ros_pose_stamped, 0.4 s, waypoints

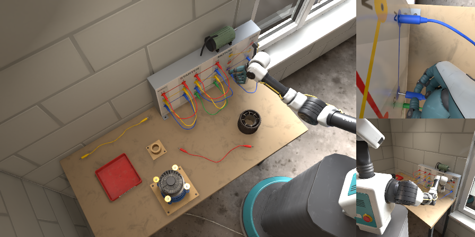R 664 -392 96, 82 30 -48, -40 -30 -87, 1, tips 18 34 106, 19 56 107, 6 45 63, -10 43 56, -22 42 51. Base. Camera 483 413 1418, 22 -33 -92, -89 -45 -5
pose: {position: {x: 0.6638, y: -0.3920, z: 0.0958}, orientation: {x: -0.738, y: 0.442, z: -0.322, w: 0.395}}
gripper: {position: 0.0014}
thumb: {thumb_x: 0.0176, thumb_y: 0.0340, thumb_z: 0.1064}
index: {index_x: 0.0186, index_y: 0.0561, index_z: 0.1074}
middle: {middle_x: 0.0063, middle_y: 0.0448, middle_z: 0.0630}
ring: {ring_x: -0.0101, ring_y: 0.0434, ring_z: 0.0556}
little: {little_x: -0.0221, little_y: 0.0422, little_z: 0.0506}
base: {forward: 0.0000, left: 0.0000, turn_left: 0.000}

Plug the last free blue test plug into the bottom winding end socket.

pose: {position: {x: 0.6651, y: -0.3971, z: 0.0987}, orientation: {x: -0.738, y: 0.442, z: -0.322, w: 0.395}}
gripper: {position: 0.0000}
thumb: {thumb_x: 0.0176, thumb_y: 0.0392, thumb_z: 0.1035}
index: {index_x: 0.0192, index_y: 0.0510, index_z: 0.1047}
middle: {middle_x: 0.0063, middle_y: 0.0449, middle_z: 0.0630}
ring: {ring_x: -0.0103, ring_y: 0.0436, ring_z: 0.0555}
little: {little_x: -0.0214, little_y: 0.0414, little_z: 0.0514}
base: {forward: 0.0002, left: -0.0001, turn_left: 0.000}
